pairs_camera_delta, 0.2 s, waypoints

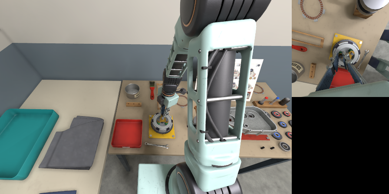R 106 91 742, 0 63 78, 49 68 -55, 16. Base. Camera 754, 0 -63 -77

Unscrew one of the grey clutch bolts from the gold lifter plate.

position x=+0 y=-1 z=+1 rotation rx=+0.0 ry=-4.4 rz=-5.4 grip=-8 | base forward=+0 left=+0 turn_left=+0.0
